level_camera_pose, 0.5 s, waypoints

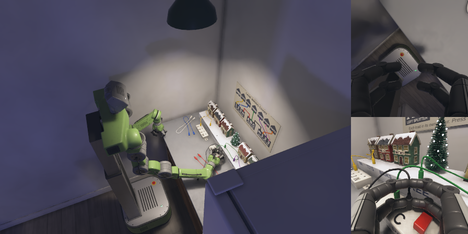R 248 1467 1055, 49 10 87, 87 0 -49, 0, tips 19 -6 132, 18 6 132, -18 10 130, -18 -12 131. L -235 1481 1249, -1 100 0, 95 1 -32, 25, tips 18 20 131, 18 -21 131, -18 -21 131, -18 21 130. Base. Camera 1532, -5 71 70, 100 7 0
R562867514549510587587500451000t500500500i500500500m500500500r500500500 L441870562499600500595501468025t500500500i500500500m500500500r500500500 B500500500

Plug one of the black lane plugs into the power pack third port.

Rt500499495i500496491m500494494r500507493 L441870562499600500595501468026t500501500
